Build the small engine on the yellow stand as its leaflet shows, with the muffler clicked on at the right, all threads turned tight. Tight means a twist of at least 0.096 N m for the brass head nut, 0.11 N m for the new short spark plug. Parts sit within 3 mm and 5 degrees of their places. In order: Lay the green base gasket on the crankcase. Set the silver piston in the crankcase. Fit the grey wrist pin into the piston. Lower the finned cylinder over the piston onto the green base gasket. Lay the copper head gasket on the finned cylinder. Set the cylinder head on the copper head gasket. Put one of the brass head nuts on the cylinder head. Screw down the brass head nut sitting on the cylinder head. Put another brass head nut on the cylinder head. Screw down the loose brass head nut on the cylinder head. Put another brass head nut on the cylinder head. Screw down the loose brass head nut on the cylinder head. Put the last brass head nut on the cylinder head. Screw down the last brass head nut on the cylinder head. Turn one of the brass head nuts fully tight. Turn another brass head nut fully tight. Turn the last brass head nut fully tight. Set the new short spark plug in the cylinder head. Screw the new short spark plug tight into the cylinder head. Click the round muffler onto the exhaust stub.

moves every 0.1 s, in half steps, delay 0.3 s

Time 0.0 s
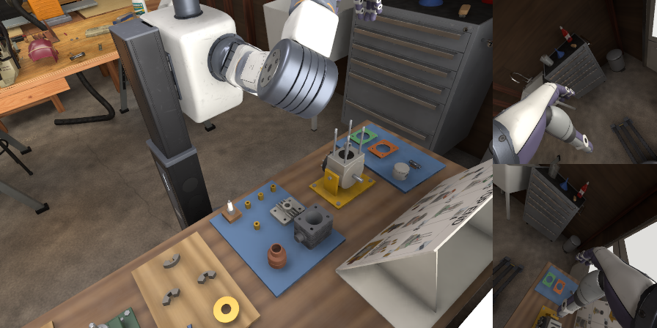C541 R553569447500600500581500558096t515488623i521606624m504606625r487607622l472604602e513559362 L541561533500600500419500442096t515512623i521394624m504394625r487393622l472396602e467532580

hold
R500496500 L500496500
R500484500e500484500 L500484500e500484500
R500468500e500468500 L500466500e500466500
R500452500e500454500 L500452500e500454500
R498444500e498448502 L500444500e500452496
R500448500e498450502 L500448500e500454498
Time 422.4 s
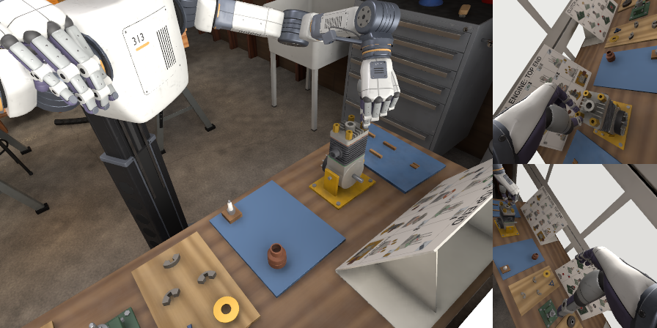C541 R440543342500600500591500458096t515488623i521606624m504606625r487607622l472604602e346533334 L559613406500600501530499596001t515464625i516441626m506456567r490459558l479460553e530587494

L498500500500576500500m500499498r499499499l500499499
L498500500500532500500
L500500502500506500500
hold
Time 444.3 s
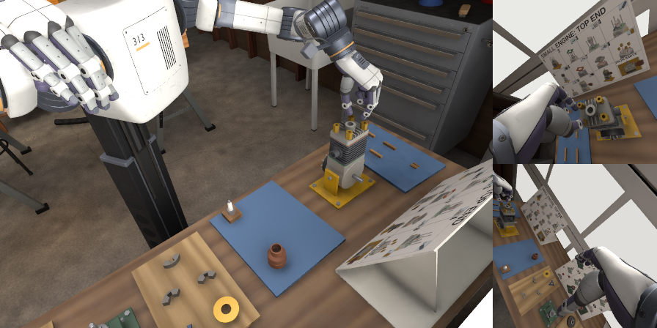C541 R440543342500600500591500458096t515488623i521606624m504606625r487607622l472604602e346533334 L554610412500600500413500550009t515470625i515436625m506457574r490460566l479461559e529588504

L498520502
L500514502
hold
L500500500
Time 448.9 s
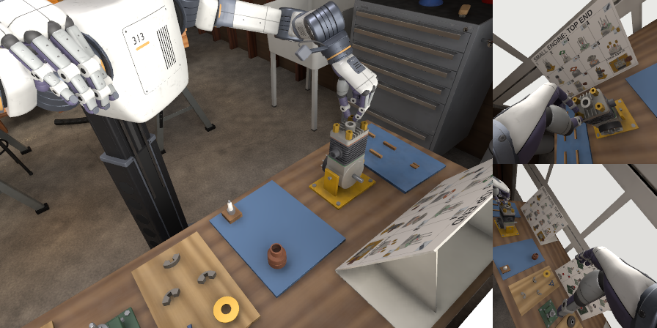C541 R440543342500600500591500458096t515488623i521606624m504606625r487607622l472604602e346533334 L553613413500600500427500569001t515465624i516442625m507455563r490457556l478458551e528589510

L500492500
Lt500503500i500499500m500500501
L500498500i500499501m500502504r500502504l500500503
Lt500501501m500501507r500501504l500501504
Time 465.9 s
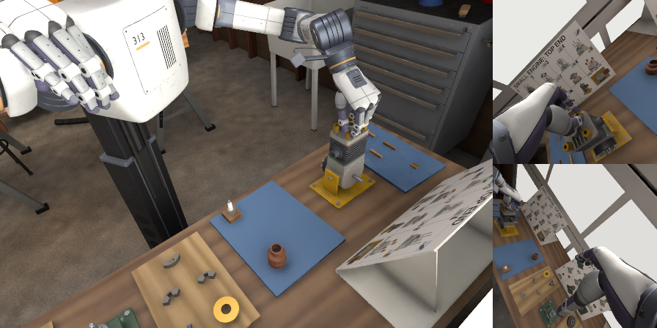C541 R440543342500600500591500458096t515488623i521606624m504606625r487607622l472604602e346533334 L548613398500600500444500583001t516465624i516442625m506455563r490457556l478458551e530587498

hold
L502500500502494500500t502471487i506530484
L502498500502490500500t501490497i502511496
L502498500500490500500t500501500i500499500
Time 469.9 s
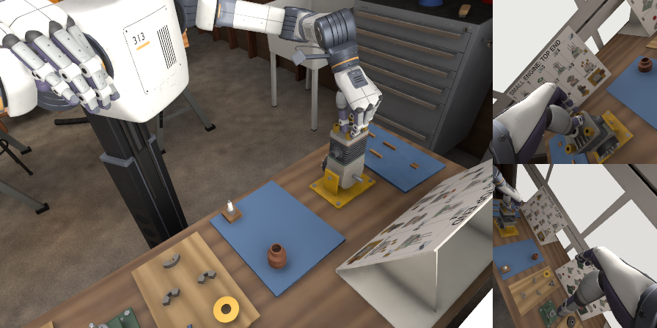C541 R440543342500600500591500458096t515488623i521606624m504606625r487607622l472604602e346533334 L548613398500600500464500593001t520465624i516443625m507455563r490458556l478458551e530586500

L494500498500520500500
L494500498500520500500t497461479
L494500498500520500500
L494500498500520502500
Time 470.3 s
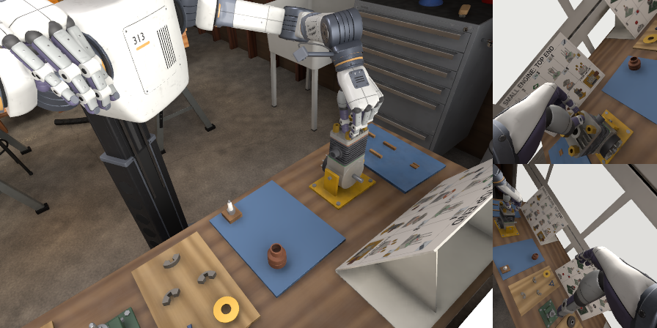C541 R440543342500600500591500458096t515488623i521606624m504606625r487607622l472604602e346533334 L548613398501600500477500597001t521465624i516443625m507455562r490457556l478458551e530586500

L494500498500518502500
L494500498500514500500t495462479i508538476
L494500498502504500500
L494500500502488500500
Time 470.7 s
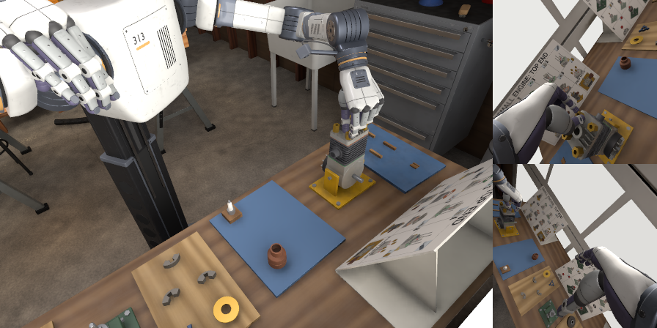C541 R440543342500600500591500458096t515488623i521606624m504606625r487607622l472604602e346533334 L548613398500600499488501599001t521465624i516443625m507455562r490457556l478458551e530586499

L496500500500476500500
L496500500500468500500
L496500498500468502500
L498500498500480500500t496462479
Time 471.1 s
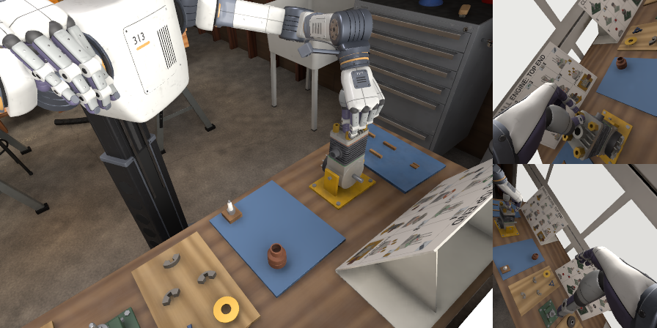C541 R440543342500600500591500458096t515488623i521606624m504606625r487607622l472604602e346533334 L548613398501600500485500599001t520465624i516443625m507455562r490457556l478458551e530586500

L498500498500492500500
hold
hold
L500500498500494500500t498471486i506531483
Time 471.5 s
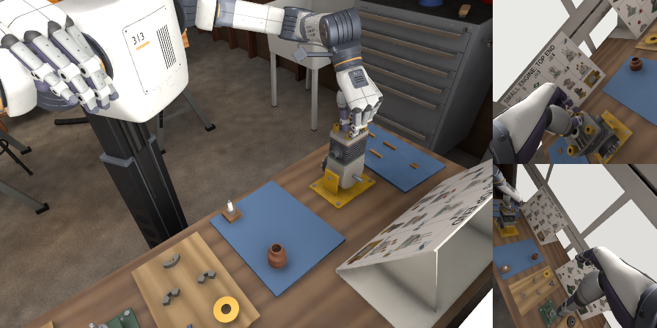C541 R440543342500600500591500458096t515488623i521606624m504606625r487607622l472604602e346533334 L548613398501600500468501595001t517465624i516442625m507455562r490457556l478458551e530586500

L500500498500490500500t498489497i502511496
L500498498500490500500t500501500i500499500
L500496498502494500500t500502500i499496500
L500494500t500504499i499495500
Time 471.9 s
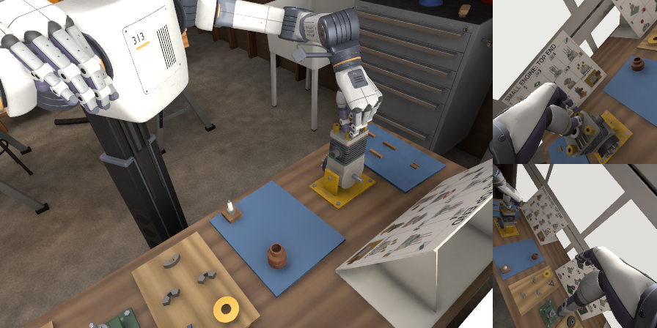C541 R440543342500600500591500458096t515488623i521606624m504606625r487607622l472604602e346533334 L548613398500600500464501593002t517466624i516443625m507455562r490457556l478458551e530586500

L500492500t499504500i499494500m500501505r500502504l500502504
Lt499503500i500497500m500501504l500501503
Lt499501500m499501507r500502507l501502506
Lt499499500m499500504r500500504
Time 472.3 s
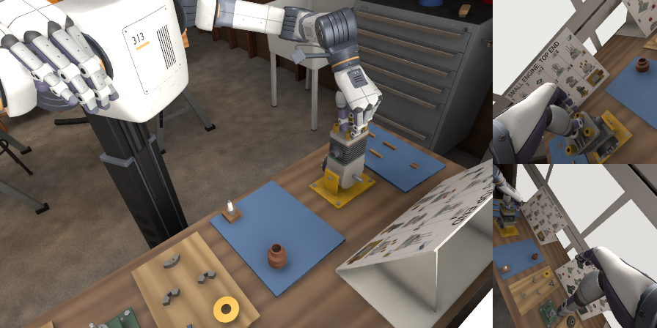C541 R440543341500600500591500458096t515488623i521606624m504606625r487607622l472604602e346533334 L548612398500600500462500592009t517470624i515437625m507456564r490457557l478459552e530586499

Lr500500504l500500503
L502500500500496500500m500500502l500500502
L502498500500484500500m500500502r500500502
L500498500500472500500m500500502e502494498
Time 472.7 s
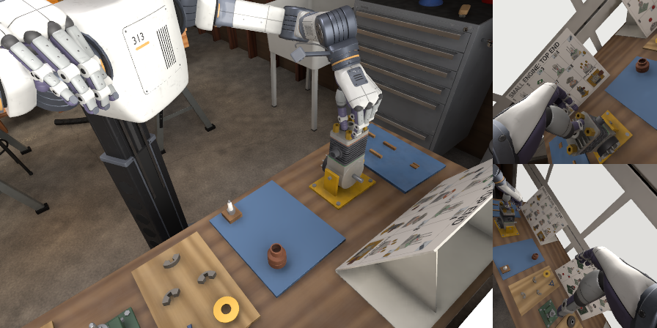C541 R440543342500600500591500458096t515488623i521606624m504606625r487607622l472604602e346533334 L548612398500600500462500592010t516471624i516436625m506457569r490459563l479461557e530585499

L498504500500474500500m500500502r500501501l501500501
L500510500500484500500m500500502r500501501
Lm500500502
L500504500
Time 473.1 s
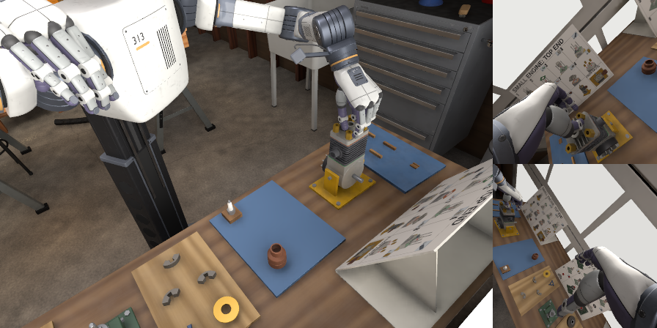C541 R440543341500600500591500458096t515488623i521606624m504606625r487607622l472604602e346533334 L548612398500600500449500586009t515470624i516436625m506457572r490459565l479461559e530585499

hold
hold
Lt500495500i500504500
L500500502
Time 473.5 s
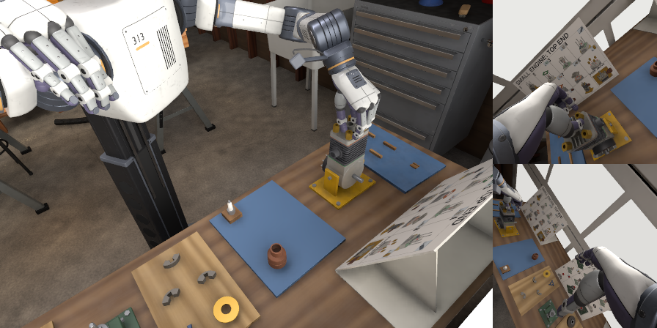C541 R440543341500600500591500458096t515488623i521606624m504606625r487607622l472604602e346533334 L548613398500600500446500584009t515470624i516436625m506457574r490460566l479461560e530585499

Lt500495500i500505500
Lt500501500i501505500
Li501505500
Lt500491497i501508497
L500500500500506500500t502474491i504522490m500500498r500499498l500500498
